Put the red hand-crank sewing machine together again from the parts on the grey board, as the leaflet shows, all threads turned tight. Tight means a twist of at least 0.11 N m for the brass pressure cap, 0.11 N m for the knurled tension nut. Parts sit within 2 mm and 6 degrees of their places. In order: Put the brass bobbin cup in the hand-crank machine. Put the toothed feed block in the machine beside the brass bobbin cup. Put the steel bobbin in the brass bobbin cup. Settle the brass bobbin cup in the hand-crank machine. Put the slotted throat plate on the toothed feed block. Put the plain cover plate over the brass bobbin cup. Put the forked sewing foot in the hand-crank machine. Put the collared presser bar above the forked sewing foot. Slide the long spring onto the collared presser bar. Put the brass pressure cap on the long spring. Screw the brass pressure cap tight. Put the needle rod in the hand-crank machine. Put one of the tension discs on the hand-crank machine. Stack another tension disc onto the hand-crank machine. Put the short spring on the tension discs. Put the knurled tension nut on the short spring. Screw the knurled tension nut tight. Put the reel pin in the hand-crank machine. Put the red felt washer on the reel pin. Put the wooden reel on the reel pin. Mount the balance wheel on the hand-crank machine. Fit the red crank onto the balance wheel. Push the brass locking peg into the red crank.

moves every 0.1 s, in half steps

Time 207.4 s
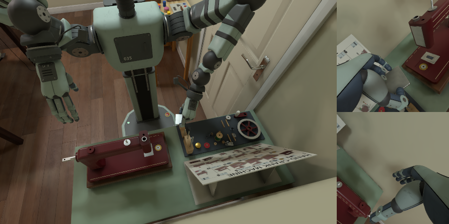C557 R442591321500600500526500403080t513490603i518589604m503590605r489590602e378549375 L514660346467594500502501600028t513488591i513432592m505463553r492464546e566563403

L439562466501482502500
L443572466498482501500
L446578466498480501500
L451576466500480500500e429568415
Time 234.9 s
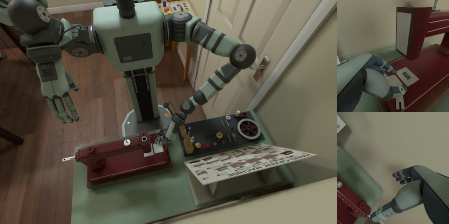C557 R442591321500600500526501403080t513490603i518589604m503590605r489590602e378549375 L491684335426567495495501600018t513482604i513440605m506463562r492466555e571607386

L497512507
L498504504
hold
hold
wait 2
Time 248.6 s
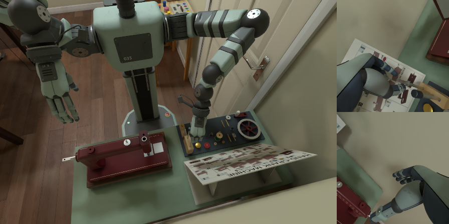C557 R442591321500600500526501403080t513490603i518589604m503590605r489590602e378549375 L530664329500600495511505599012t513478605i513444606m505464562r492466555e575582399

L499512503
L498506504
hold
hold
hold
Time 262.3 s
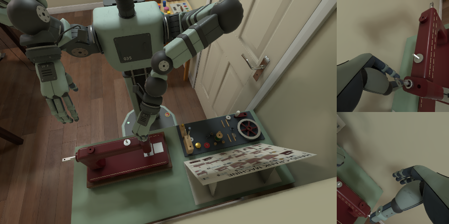C557 R442591321500600501526501403080t513490603i518589604m503590605r489590602e378549375 L480642320500600495544505590000t513470604i514454605m505463557r492465550e543565380

L501504504
L499508503
L501508502
L502508503
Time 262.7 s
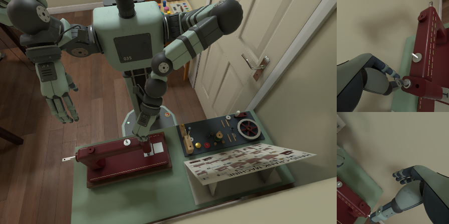C557 R442591321500600500526501403080t513490603i518589604m503590605r489590602e378549375 L480644320500600494544505590000t512470604i514455605m505463557r492465550e543566379

L501510504
L499508503
L501508502
L502508503
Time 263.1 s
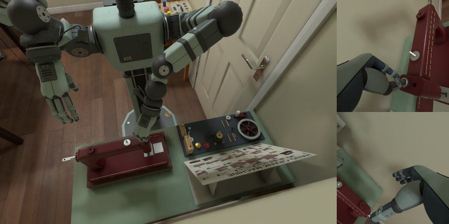C557 R442591320500600501526501403080t513490603i518589604m503590605r489590602e378549375 L480646320500600495544505590000t512470604i514455605m505463557r492465550e543567379

L501506504
L501506504
L499508503
L501506502t502493498i501505499m500500499
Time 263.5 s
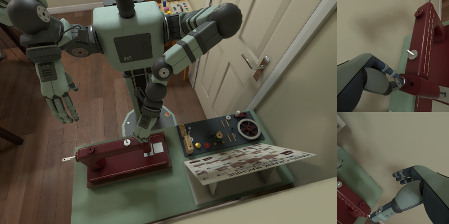C557 R442591321500600500526501403080t513490603i518589604m503590605r489590602e378549375 L480648321500600494544505590000t512470604i514454605m505463557r492465550e543568378

hold
hold
L501498504
hold
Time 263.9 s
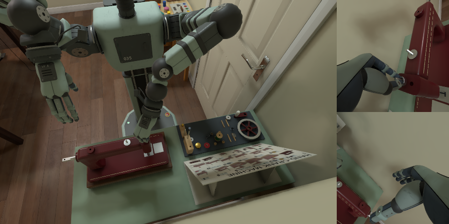C557 R442591321500600500526501403080t513490603i518589604m503590605r489590602e378549375 L480648321500600494544505590000t513469604i514454606m505463556r492465550e543568378

Lt500497499i500503499
Lt500501500i500501500
Li500499500
Lt500501500
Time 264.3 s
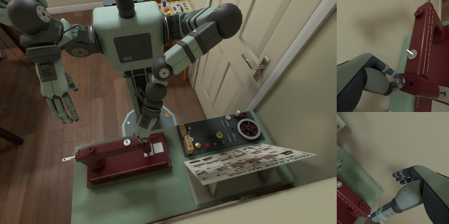C557 R442591321500600500526501403080t513490603i518589604m503590605r489590602e378549375 L480648321500600495544505590000t513471604i514453606m505463556r492465550e543568378

Lt500501500i500499500
Lt500501500i500498500
L501500502t500505500i499493499m500500502r500501502
Li499494499r500501504
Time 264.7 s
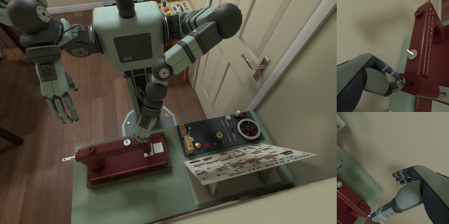C557 R442591321500600500526501403080t513490603i518589604m503590605r489590602e378549375 L480648321500600494544505590004t513473604i514450606m505463557r492466550e543568378

Lt500503500r500501505
Lt500501500m500500502
L501494504t500499500r500500502
L501484504m500500502
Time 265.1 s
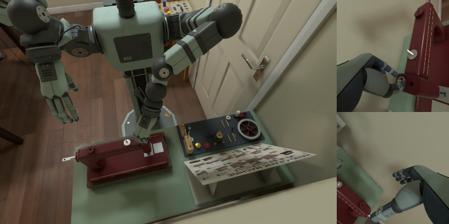C557 R442591320500600501526501403080t513490603i518589604m503590605r489590602e378549375 L480648321500600495544505590007t513475604i513446605m505463559r492466555e543568378

L501474502m500500502r500500501
L501468502
L501474504i500501500m500500502
L501486504m500500502
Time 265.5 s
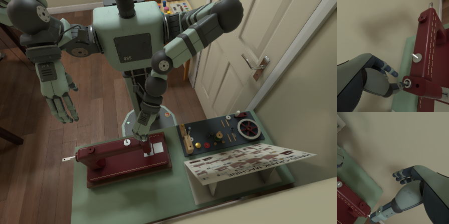C557 R442591321500600500526501403080t513490603i518589604m503590605r489590602e378549375 L480642321500600494544505590007t513474604i513447605m505464561r492466556e543565380

L501496502
hold
hold
hold
hold
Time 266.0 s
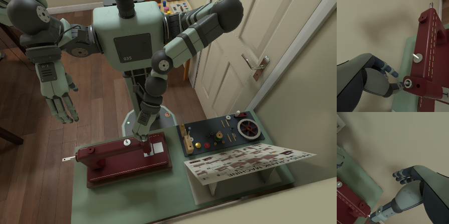C557 R442591320500600501526501403080t513490603i518589604m503590605r489590602e378549375 L480642321500600495544505590006t513474604i513447605m505464562r492466556e543565380

L501500504
hold
hold
hold
L523502509502496499500t500504500i500496500
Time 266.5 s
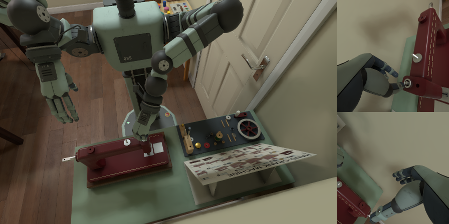C557 R442591320500600500526501403080t513490603i518589604m503590605r489590602e378549375 L481642321500600495543505590006t513474604i513447605m505464562r492466556e543565380

L545506513502492496500t500506500i500494500
L564510517501488494500
L578514523501482494500e540506524
L590516527503476491500e541504526
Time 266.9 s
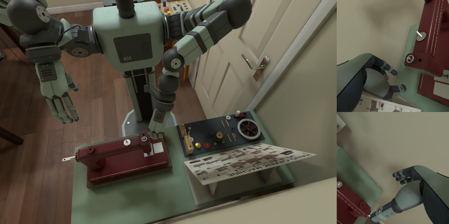C557 R442591321500600501526501403080t513490603i518589604m503590605r489590602e378549375 L496645325505600497533502595015t512480604i513441605m505463562r492466556e550565385

L595518531505472489500
L594518533505470489500
L591520536506468487500
L588524538506464487500
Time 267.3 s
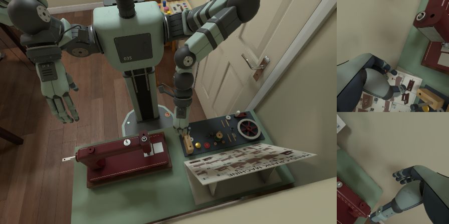C557 R442591321500600500526501403080t513490603i518589604m503590605r489590602e378549375 L517650333513599503509496599015t512480604i513441605m505463562r492466556e557564391

L582528537506464487500
L576536538506466487500
L570544537506466487500e499516484
L564558534506466487500e491528468
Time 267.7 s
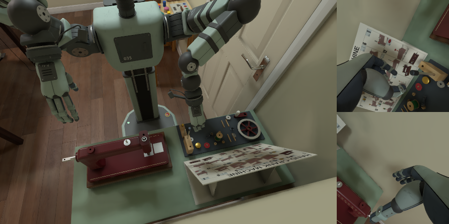C557 R442591321500600500526500403080t513490603i518589604m503590605r489590602e378549375 L534659341521597512481492598015t512480604i513441605m505463562r492466556e558565391

L557570532506466487500e482534455
L550578524506468487500e475546445
L547586519506468487500e472560440
L543592514506468487500e473572441
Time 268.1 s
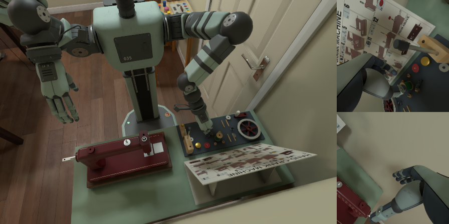C557 R442591321500600500526501403080t513490603i518589604m503590605r489590602e378549375 L545677346526594522457491590015t512480604i513441605m505463562r492466556e554575380

L537590509502472489500
L532582508502478492500
L525568505503484493500
L519552504502490496500
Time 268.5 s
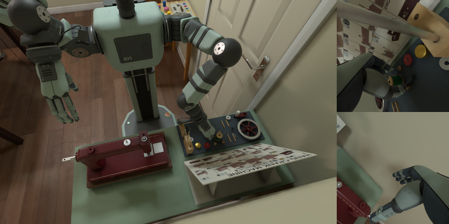C557 R442591320500600500526501403080t513490603i518589604m503590605r489590602e378549376 L552694347528592529443492582015t512480604i513441605m505463562r492466556e549590371

L514538503501494497500
L508520502
hold
hold
hold
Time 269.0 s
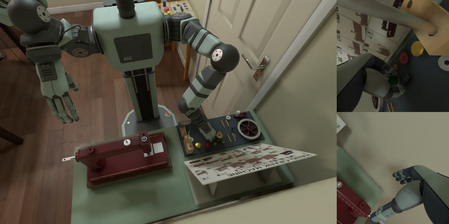C557 R442591321500600500526501403080t513490603i518589604m503590605r489590602e378549376 L554698347528591529441492581015t512480604i513441605m505463562r492466556e549594370

hold
hold
L498498501
L498498501500498500500
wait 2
L499500503t500498500i499502500
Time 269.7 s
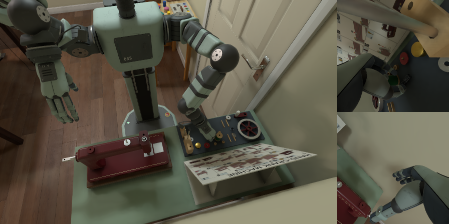C557 R442591321500600501526501403080t513490603i518589604m503590605r489590602e378549376 L553698347528591529441492580015t512480604i513441605m505463562r492466556e548594369

L499504503t500496499i500504499r500500499
L501508502497500499500t500499500i500501500r500499500
L501508502r500499500
L499508503496500498500r500500501
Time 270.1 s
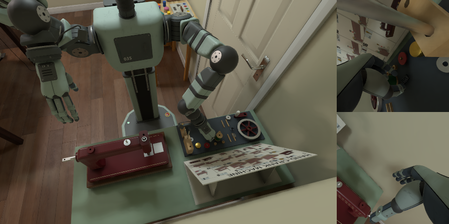C557 R442591321500600500526501403080t513490603i518589604m503590605r489590602e378549376 L554700347528592528440493580012t512478604i513443605m505463562r492466555e548596369

L499508503
L499508503
L499508503497500499500
L499510503
